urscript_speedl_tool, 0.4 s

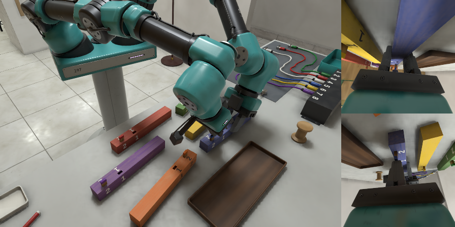R 127 421 443, 36 88 31, -67 1 75, 0. L 182 461 501, -35 88 -32, 67 -1 -74, 30. Camera 489, 1 64 77, 100 -1 0

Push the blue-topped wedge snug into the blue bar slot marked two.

speedl(in_tool([0.005, -0.001, 0.009, 0.00, 0.00, 0.00]), a=5) # right
rq_move(255) # right
speedl(in_tool([0.000, 0.000, 0.000, 0.00, 0.00, 0.00]), a=5) # left
rq_move(255) # left
